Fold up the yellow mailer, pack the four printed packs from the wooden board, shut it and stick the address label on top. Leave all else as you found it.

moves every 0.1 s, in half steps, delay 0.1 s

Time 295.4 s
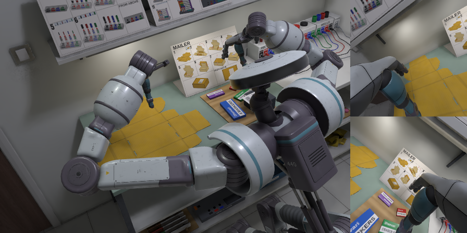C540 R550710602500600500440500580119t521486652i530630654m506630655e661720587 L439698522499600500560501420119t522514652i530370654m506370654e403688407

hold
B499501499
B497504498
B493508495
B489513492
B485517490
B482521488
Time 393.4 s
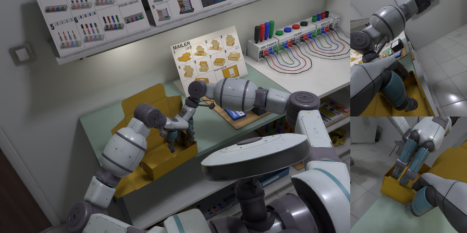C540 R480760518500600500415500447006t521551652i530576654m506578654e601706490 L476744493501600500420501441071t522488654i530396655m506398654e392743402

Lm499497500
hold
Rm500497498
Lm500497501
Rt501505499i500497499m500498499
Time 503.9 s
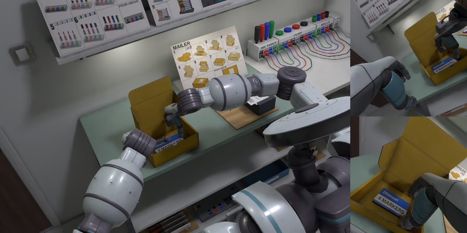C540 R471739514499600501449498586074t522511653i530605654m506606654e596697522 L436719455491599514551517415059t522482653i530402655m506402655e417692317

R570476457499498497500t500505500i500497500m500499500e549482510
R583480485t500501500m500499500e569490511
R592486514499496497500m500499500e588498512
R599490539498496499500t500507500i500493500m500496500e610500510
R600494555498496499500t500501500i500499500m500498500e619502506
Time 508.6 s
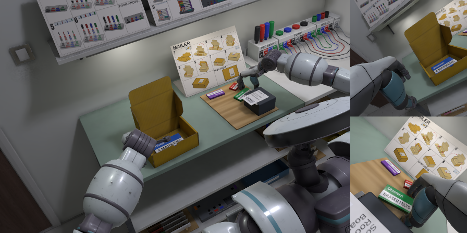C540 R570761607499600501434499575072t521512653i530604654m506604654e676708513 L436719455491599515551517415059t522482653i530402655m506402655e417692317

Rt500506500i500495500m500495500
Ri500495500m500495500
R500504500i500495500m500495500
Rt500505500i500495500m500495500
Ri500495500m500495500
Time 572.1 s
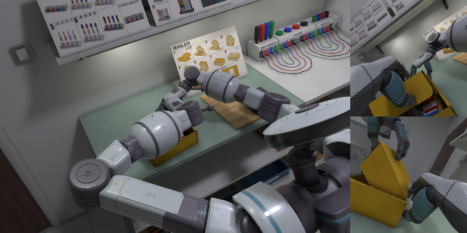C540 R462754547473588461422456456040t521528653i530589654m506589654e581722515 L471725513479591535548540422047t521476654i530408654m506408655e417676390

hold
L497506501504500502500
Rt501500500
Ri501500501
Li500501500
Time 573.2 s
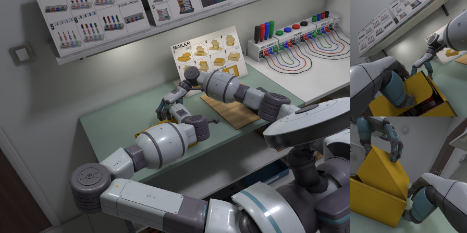C540 R462754547473588461422456456040t521528653i530588655m506589654e581722515 L473729511471584546545554429047t520476653i530409654m506409655e416682390

L514530478526498516500
L516524479t501498500
L514512482496500498500
L510504485481500490500m500502499
L508504489471500482500i500503500e501470494
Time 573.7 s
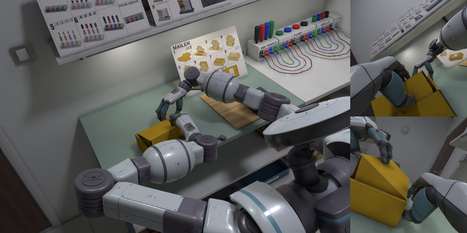C540 R462754548473588461422456456040t521528653i530588654m506589654e581722515 L476735507463573558540568439047t521475653i530407655m506407655e416690392

Ri500501500 L506504489466500478500t500501500e499466488
L506508492468500479500e501474494
R501498503 L504514493469500482500m500502499e500478496
R507502508500498500500 L503524495473500483500
R514498521 L500522500478500486500m500502500
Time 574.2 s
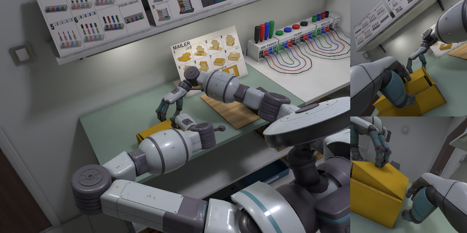C540 R462754547473588461422456456040t521528653i530588654m506589654e580722515 L479738503477590536549543424045t521475653i530410655m506408654e416683390

R524500531 L500524500482500486500i500499500
R535500541 L499522502487500491500
R542490545503502499500 L499516502492500494500m500502500
R547480540503510499500 L499514502495500497500
R550462533505520498500e601502531 Lm500501500
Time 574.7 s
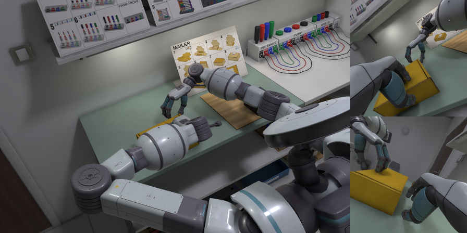C540 R468754555473588461422456455040t521528653i530589654m506589654e581720515 L479744503485596523552527419045t521475653i530409655m506409654e416683391

R557450525509530500500e641504538 L500506500
R559438517511536501500e654498533
R561438514510538503500e650494524 Lm500499501
R556438514508538502500
R553440514508536502500 Lm500499501
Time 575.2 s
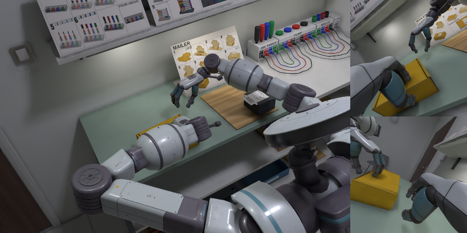C540 R481743562466591474413459471040t522528653i530589654m506589654e612719523 L479744503486597522552526419045t521475653i530409655m506410654e416684391

R542450511507530504500
R530464507505522503500
R516484504502512501500 Lm500499501
R505494503
hold
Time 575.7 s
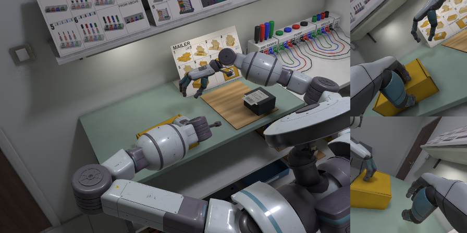C540 R492730565460591490409460492040t522528653i530589654m506589654e632714524 L479744503486596522552526419045t521475653i530409655m506409654e416684391

hold
Lm500498501
R502500501 L500504500t500498500i500502500m500502500
R513496500501504498500 L499496502t500495500i500505500m500505500
R531492501502510496500e541482499 L499486502i500505500e501486498
R556482500503516495500e570472496 L504470502t500496500i500505500m500505500e502480496
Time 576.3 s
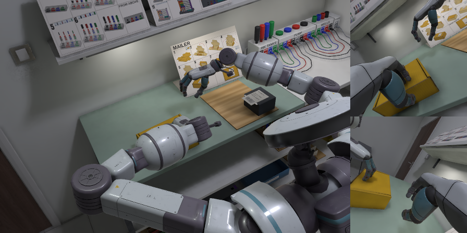C540 R492730566461591490409460493040t522528653i530589654m506589654e633714524 L479744503486597522552526419042t521473653i530411655m506411655e416684391

R579474501503522495500e591464491 L510458503503504499500t500496500i500505500m500504500e502478496
R598468502504528493500 L522456509504510500500
R610468501505532491500 L535460519507516499500t500499500i500502500m500501500
R614470501506534489500 L553472528512522499500t500494499i500505499m500503499
R616472502504534488500e609454464 L567484535515528501500t500501500i500501500m500501500e508504524
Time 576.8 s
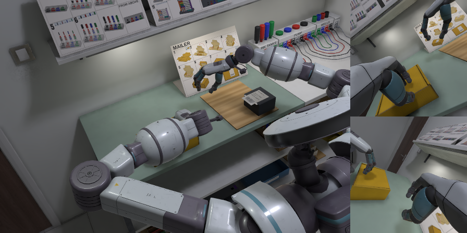C540 R510724566464593499407464508040t522528653i530589654m506589654e657705521 L482736504487596524549528417030t521468653i530418655m506417654e417679391

R616476502499534488500e599458462 L576492540518534500500t500496499i500502499m500502499e510508528
R616478502498532490500e595466457 L580494542519536499500t500501500i500497500m500499500e507514526
R616484502496532491500e589476454 L581498543519536499500e510522532
R618486503496532491500e584482452 L581498543519536499500t500501501m500499501e509528534
R618486503496532491500e581484450 L581498544521536499500e508526531
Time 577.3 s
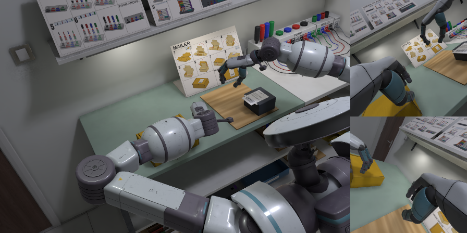C540 R543718567475596510412473538040t522528653i530589654m506589654e683696510 L502732515496591541523540411027t522465653i530418654m506418654e419682399

R618486503496532491500e574486449 L581498544521538499500e510530532
R617484500496532491500e571488447 L583498544520538497500e515530537
R619488501496532491500e566492447 L582498545520538497500e515534537
R619490501495532493500e564494443 L581498544519536499500e517536541
R619494501493530492500e562494442 L580498546521536499500e517540541
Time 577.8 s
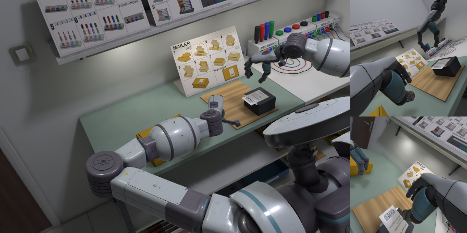C540 R573714568484598513425480563040t522528653i530589654m506589654e702693497 L524731527511584553495554416028t521466653i530418654m506418655e422688408

R619496497494528495500 L581498544522538498500e522542543
R619498497494528495500 L578500545520536497500
R619498497494528495500 L574508543521534495500
R616500498494526495500 L566520542523530494500e528596537
R606500497494524495500 L552540539527522492500e526626523
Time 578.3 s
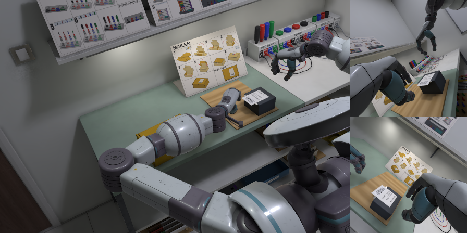C540 R601713567491599511441486579040t522528653i530589654m506589654e718693481 L542730538527575560473566429028t521466653i530418654m506418655e428698420

R588500496496520495500 L539554534529514488500e531652510
R563498497497514496500 L527564526529508484500e535672493
R539500498497508496500 L517562520526504484500e540672480
R518500500 L510548516520500488500
L505532512514498491500
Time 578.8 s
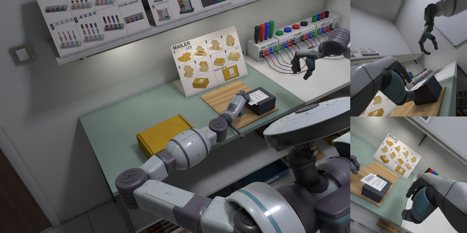C540 R625714566495600508455491589040t522528653i530589654m506589654e725694470 L555741547543556570470583452028t522466653i530418654m506418655e436731422

R500500500 L502516505
L499508502504500497500
R500500500500502500500 L500500500
R500500500
hold
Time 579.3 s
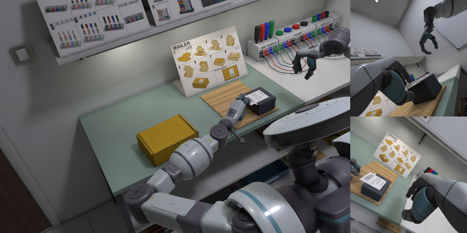C540 R625713566496600508456491589040t522528653i530589654m506589654e725693469 L555745548545550574474586457028t522466653i530418654m506418655e441746419

hold
hold
hold
R501500498
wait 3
L505500507
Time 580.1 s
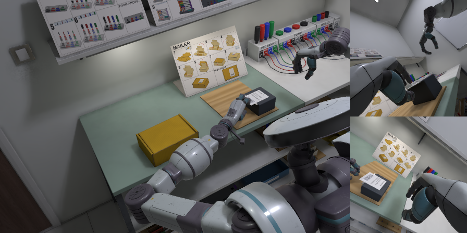C540 R626713566496600508456491590040t522528653i530589654m506589654e726693469 L555745548545550574474587457028t522466653i530418654m506418655e441746419

L514502516
L524502528500498500500
L527504535
L527502535
L520504531
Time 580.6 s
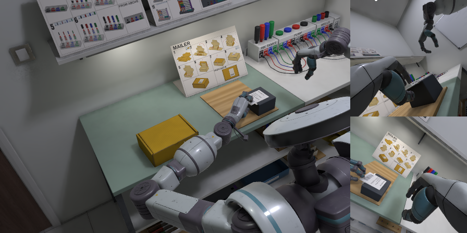C540 R626713566496600508456491590040t522528653i530589654m506589654e726693469 L560746553544550574474587457028t522466653i530418654m506418655e445747424

L515502524
L508502515
hold
hold
L500500500
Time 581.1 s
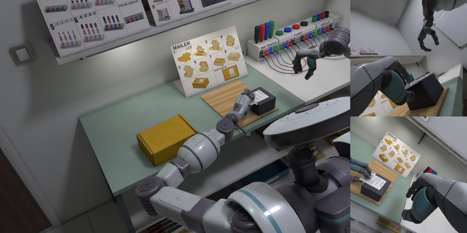C540 R626713566496600508456491590040t522528653i530589654m506589654e726693469 L563746559544550574474587457028t522466653i530418654m506418655e449748428

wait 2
Lt500496500i500502501m500504500
Lt500494500i500504501m500505500
Li500505500m500506500
Lt500495500i500507500m500506500
Lt500495500i500507500m500506500
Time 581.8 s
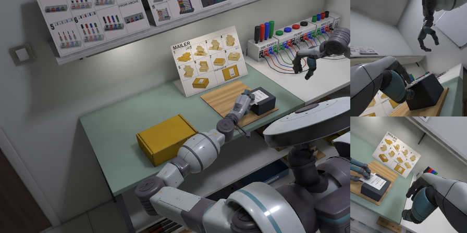C540 R626713566496600508456491590040t522528653i530589654m506589654e726693469 L563746559544550574474587457017t522460653i530422655m506424655e449748428

Lt500495500i500506500m500506500
Lt500495500i500507500m500506500
Lt500495500i500507500m500503500
Lt500495500m500500499
Lt500497499i500505498m500503498
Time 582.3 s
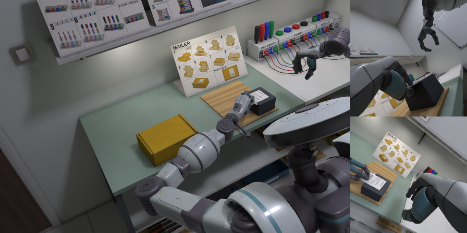C540 R626713566496600508456491590040t522528653i530589654m506589654e726693469 L563746559544550574474587457004t522454654i530430656m506430656e449748428

Lt501491496i500509496m500506497
Lt501485494i500513494m501508497
Lt501484494i499514495
Li499513495
hold
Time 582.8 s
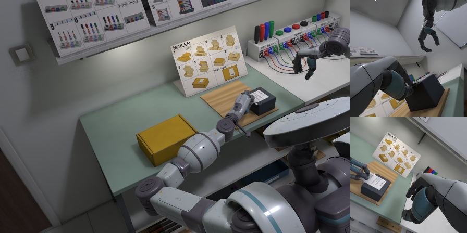C540 R626713566496600508456491590040t522528653i530589654m506589654e726693469 L563745559544550575475587458000t522451652i530432655m506431654e450749428

hold
hold
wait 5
L498504499
L497502496
L495494493
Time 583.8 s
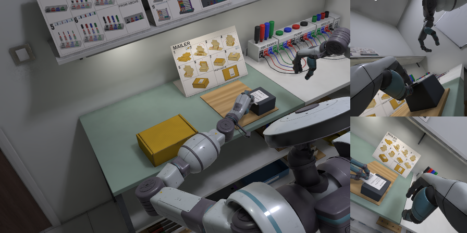C540 R626713566496600508456491590040t522528653i530589654m506589654e726693469 L563745559544549575475587458000t522451652i530432655m506431654e450749428

L491486486
L487470477e471458494
L482450470e461440493
L475434466500498500500e455428490
L469428461498494499500
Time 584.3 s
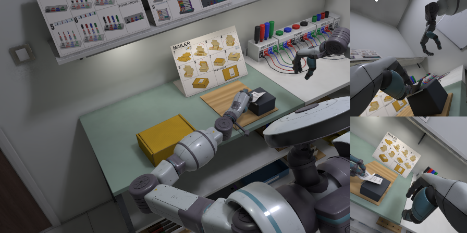C540 R625713566496600508456491590040t522528653i530589654m506589654e726693469 L560738554544550575475587457000t521449652i530435654m507435653e445742427

L456434459498486499500
L441452458497476501500e454438467
L428472460497466501500t503489496m500501500e459454463
L423480462497460501500e467468464
L420490463497458501500e473484465
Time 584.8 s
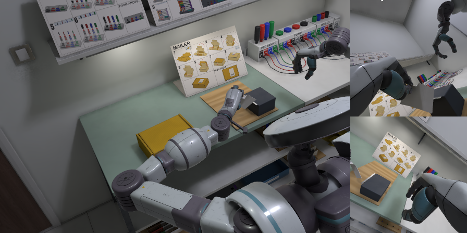C540 R626713566496600508456491590040t522528653i530589654m506589654e726693469 L545725544529551581484586452000t521448651i530435654m506435653e433726420

L419488464497458501500e478490468
L419488464497458501500e483494473
L418488466497458501500e487496477
L418490466497458501500e491500482
L418488466497456501500e493498487
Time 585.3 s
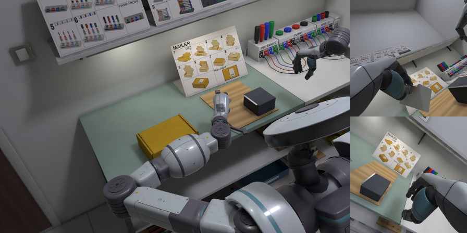C540 R626713566496600508456491590040t522528653i530589654m506589654e726693469 L523722535500552585502585448000t521448651i530435654m506435653e427724412

L420488467497456501500e497498494
L420488467497456501500e497498496
L419490469496456500500e498500499
L417488468497456501500t504488496i499510496m500502499e501498503
L416488470497456501500e501500503
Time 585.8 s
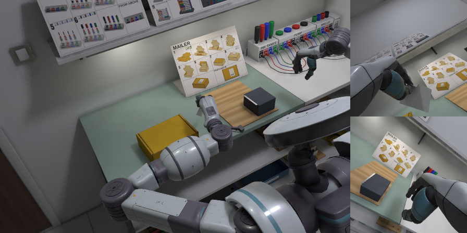C540 R626713566496600508456491590040t522528653i530589654m506589654e726693469 L501720526470555578522584450000t521448651i530435654m506435653e425723408

L416488470497456501500e502496505
L418488471497456501500e503496508
L418486471497456501500e503494508
L418488471497456501500e503494508
L416488470497456501500e502492505
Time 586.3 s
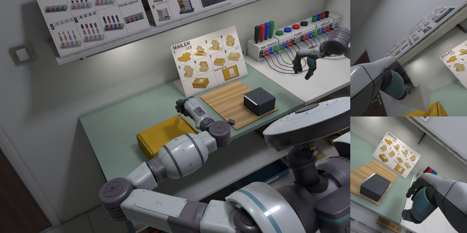C540 R626713566496600508456491590040t522528653i530589654m506589654e726694469 L479716517445556562539583459000t521448651i529435654m506435653e425722408

L425494474497460501500e502496505
L442500481497468501500e504508505
L457508487497476501500e514550503
L469516490498482499500e522580498
L479524493500488500500e521572495
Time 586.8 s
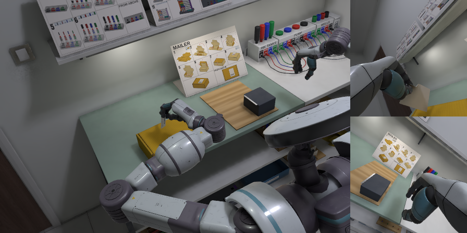C540 R626713566496600508456491590040t522528653i530589654m506589654e726693469 L463716510431558543549582470000t521448651i529435654m506435653e425724407

L488520498499492502500e513542496
L496510500e505516498
R500500500
L502500501502500501500
Lt505488496i500511496
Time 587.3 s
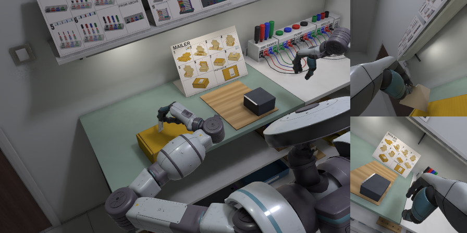C540 R626713566496600508456491590040t522528653i530589654m506589654e726693469 L461719509429558540550582471000t521448652i529435654m506435653e428734406

hold
hold
R497500501 L497500501
L495500502 B499499500
R493500501 L492502503 B497497500
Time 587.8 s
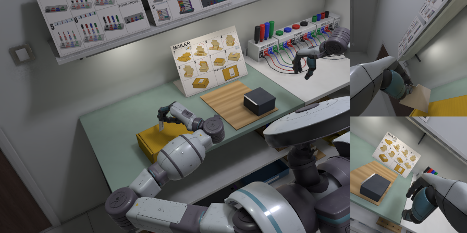C540 R625713566496600508456491590040t522528653i530589654m506589654e725693469 L461719510429557540550582472000t521448652i530435654m506435653e428734406

R490500502 L490500502 B496496500
R489500503 L488498501 B496495500
R487500504 L485500503 B495494500
R482500504 L481502506 B494493500
R479500505 L479500505 B493493500
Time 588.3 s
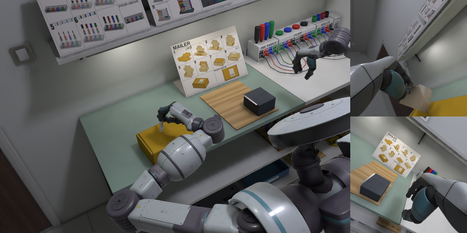C540 R625713566496600508456491590040t522528653i530589654m506589654e727693471 L461719510429557540550582472000t521448652i530435654m506435653e430734404

R478500504 L478498504 B492492500
R475500505 L475500505 B491491500
R472500506 L474502507t506488495m499501500e490492485 B491490500
R471500508 L472500506 B490489499
R469500508 L469500507 B490489499
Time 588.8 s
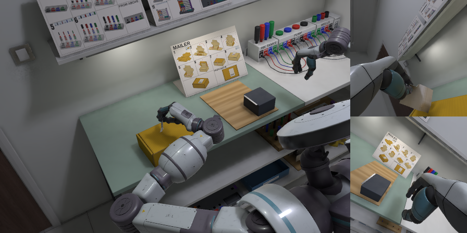C540 R625713565496600508456491590040t522528653i530589654m506589654e729693474 L460719509429557540550582472000t522448652i530435654m506435653e434733399

R469500508 L469498508 B489488500
R467500507 L467500507 B489488500
R467500507 L464502508 B488487500
R466500509 L464500508 B488487500
R464500508 L466498509e490490484 B488487500
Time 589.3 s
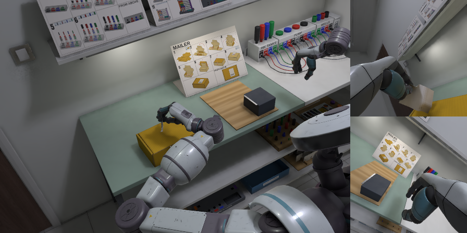C540 R625713565496600508457491590040t522528653i530589654m506589654e732693478 L460719510429557540550582472000t522448651i530435654m505435653e440732393

R464500508 L467498507e490488484 B488487500
R464500508 L464500508e491490482 B487487499
R464500508 L462502507 B487487500
R465500507 L465500507 B488487500
R465500507 L467500508 B488487500
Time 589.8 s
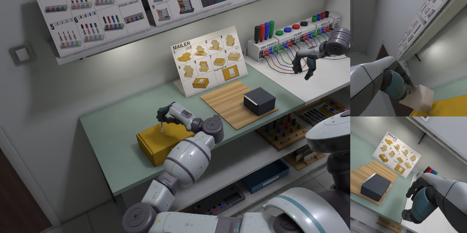C540 R625713565496600508457491590040t522528653i530589654m506589654e735693482 L460719509428557540550582472000t522448651i530435654m505435653e447730387

R466500509e477492522 L466502509t506488496i499512495 B488487499
R468500510 L467502507 B489488500
R469498507 L468498506 B490488500
R469500507 L469498507 B490489500
R469502507 L473502509 B490490499
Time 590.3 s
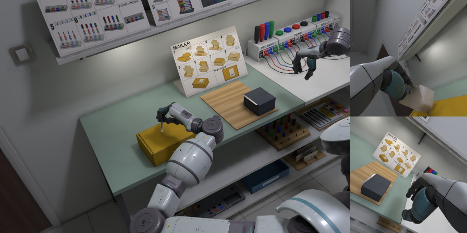C540 R625713565496600508457491590040t522528653i530589654m506589654e737692486 L460719509429557540550582472000t522448652i529435654m505436653e454730381

R474502507 L476500508e495490493 B491491500
R475500505 L475500505 B492491500
R478498504 L476500503 B492492500
R481500506 L479502505 B493493500
R485500503 L484498505 B494494500
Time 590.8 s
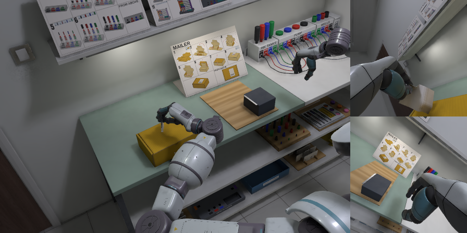C540 R625713565496600508457492590040t522528653i530589654m506589654e739691488 L460719509429557540550582472000t522448652i529435654m505436653e459728378

R485500503 L486498502 B495494500
R487500502 L489502503 B496495500
R492500503 L492502503 B497497500
R495500502 L495500502 B498498500
hold
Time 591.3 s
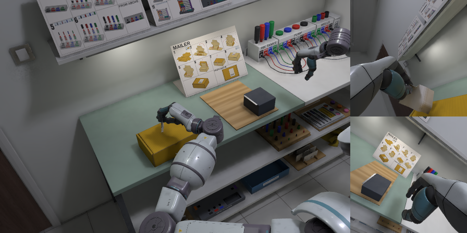C540 R625713565496600508457491590040t522528653i530589654m506589654e739691489 L460719509429557540550582472000t522448652i529435654m505436653e462728376

Lm500499501
hold
Lt505488496m501503498
hold
hold
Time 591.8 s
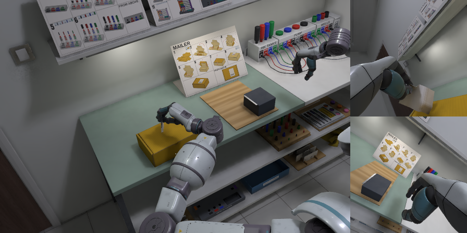C540 R625713565496600508457491590040t522528653i530589654m506589654e739691490 L460719509429557540550582472000t521448652i529435654m506436653e462728376

L504500502497502505500
L507498504494502511500
L513498505491504522500
L520496506487506529500
L521498507485508533500
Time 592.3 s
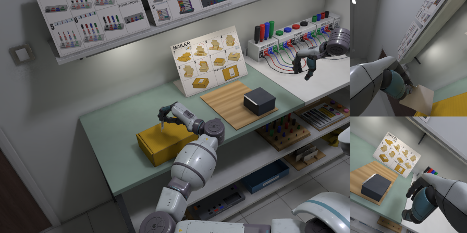C540 R625713565496600508457491590040t522528653i530589654m506589654e739691490 L462719509424551539540585467000t521449652i529435654m506436653e462728376

L520496508486508531500e494486495
L515500506489508526500e496486495
L510500503493506519500
L504500502
hold
